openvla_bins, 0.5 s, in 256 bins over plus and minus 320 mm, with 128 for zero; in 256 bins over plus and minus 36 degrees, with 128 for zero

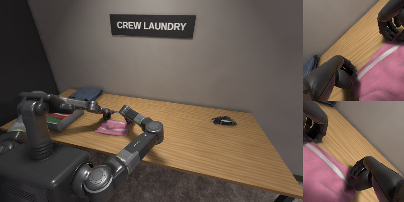R -188 173 1132, -2 83 55, 6 -55 83, 7, tips 15 39 122, 21 60 124, 4 61 124, -12 60 122, -27 62 110. L -368 154 1161, 0 84 55, -34 51 -79, 0, tips 16 -46 118, 20 -59 124, 4 -58 122, -12 -61 122, -28 -63 110. Base. Camera 733, 2 -87 -50

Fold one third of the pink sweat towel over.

128 129 126 131 128 128 0 129 139 123 128 122 126 128 124 127 128 127 128 128 128 128 127 129 126 132 129 127 0 128 127 129 128 130 128 128 130 128 128 131 128 128 130 128 128 128 128
